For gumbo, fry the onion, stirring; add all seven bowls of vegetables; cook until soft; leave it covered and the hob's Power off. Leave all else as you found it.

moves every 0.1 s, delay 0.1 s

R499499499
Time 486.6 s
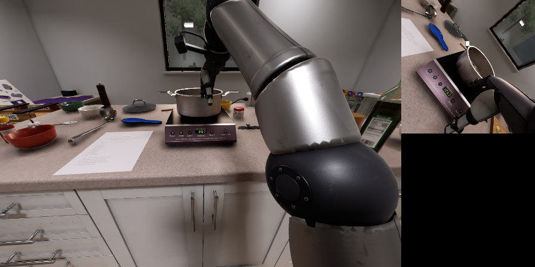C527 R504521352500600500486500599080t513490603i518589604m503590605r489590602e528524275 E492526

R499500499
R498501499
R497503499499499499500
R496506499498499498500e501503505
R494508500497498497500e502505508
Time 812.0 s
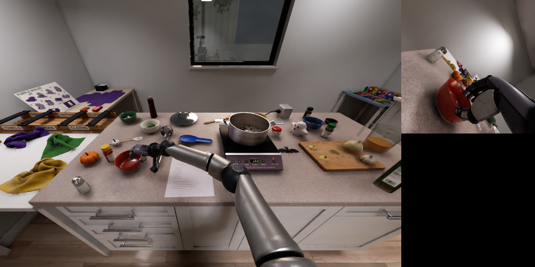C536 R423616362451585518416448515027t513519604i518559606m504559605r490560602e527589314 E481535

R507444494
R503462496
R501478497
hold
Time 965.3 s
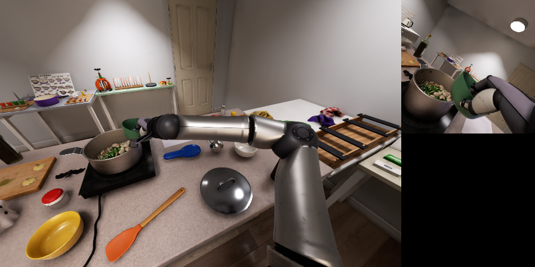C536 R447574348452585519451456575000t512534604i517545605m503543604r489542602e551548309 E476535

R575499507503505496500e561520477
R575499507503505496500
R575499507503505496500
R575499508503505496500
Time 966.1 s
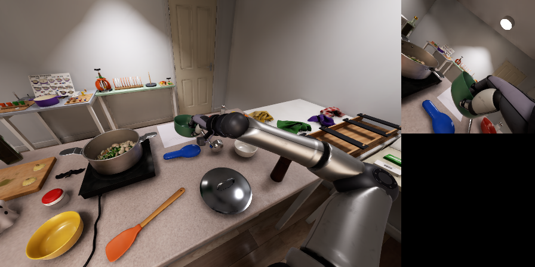C536 R494574355460587529456454577000t512534604i517545605m503543604r489542602e586564293 E476535

R574499507503505496500
R574499508503505496500
R574499508503505497500m500492495
R574499508503505497500
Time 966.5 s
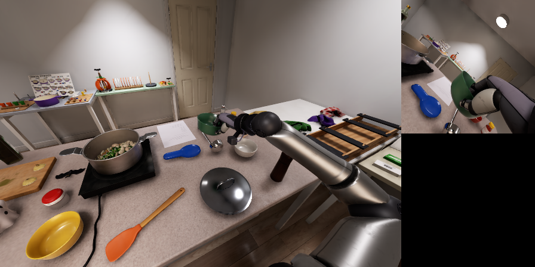C536 R517574358465588534458453578000t512535604i517545605m504543604r490543602e595577284 E476535

R574500508503505496500
R575499508503505496500m501493496
R574500508503505496500
R574499508503505497500
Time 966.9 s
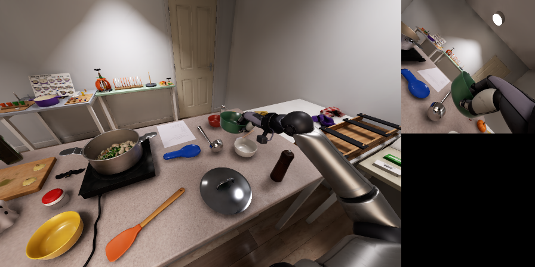C536 R541574361470588538461452579000t512535604i517545605m504543604r490542602e598587276 E476535

R574499508503505496500
R575499508503506496500m499491495r501492496
R574499508503506496500
R573502508503506497500m500492496
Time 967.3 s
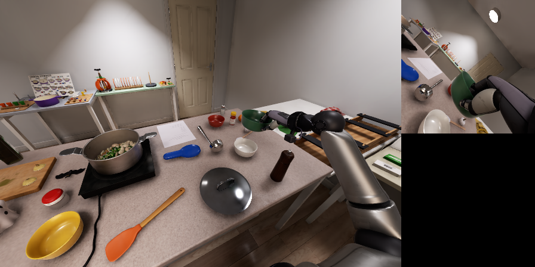C536 R564574364475587542463452579000t512535604i517545605m503543604r489542602e599593272 E476535

R571505508503505497500t499535477m502496499r502491495
R568511508503505497500
R565518508503504497500m502494497
R560526507502504497500
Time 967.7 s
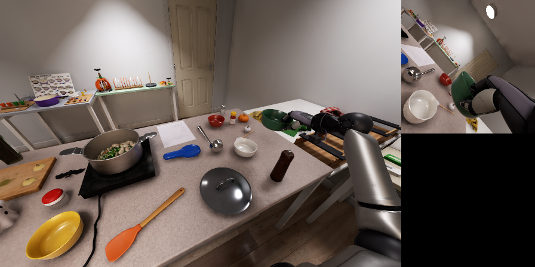C536 R587576367480587546466450580000t512535604i517545605m503543605r489542602e599594271 E476535

R557534506502504497500m501493495
R552542506502504497500
R549549506502504497500
R546555505502504497500
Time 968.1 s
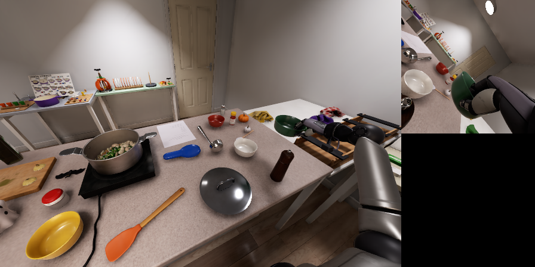C536 R605587370484586548468450580000t512535604i517545605m504543604r489542602e598595270 E476535

R544559505502504497500
R540560505
R534558505502503498500
R524556504e498502505
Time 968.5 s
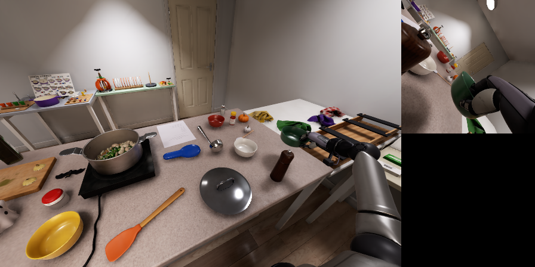C536 R618605372488586550469449580000t512535604i517545605m504543604r489542602e598598270 E476535

R515553504e497502504
R507546503e498501504
R503539502e498501504
R500530501e498502503
